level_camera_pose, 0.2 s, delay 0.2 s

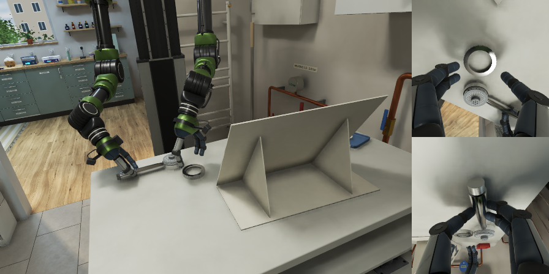R -286 457 739, 44 88 17, -37 0 93, 16, tips 0 -17 145, 12 17 146, -12 14 145. L -83 418 734, 0 100 0, -60 0 -80, 73, tips 0 46 144, 12 -44 145, -12 -44 145. Base. Camera 480, -3 43 90, 100 8 0
R429614435544588517463500593016t500500500i500500500m500500500 L479604433500600500440500420073t500500500i500500500m500500500 B500500500

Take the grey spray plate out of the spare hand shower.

R429614435544588517463500593001t500512496i500487495m500493498 L463601446503600503429504429035t500480486i500519486m500519486
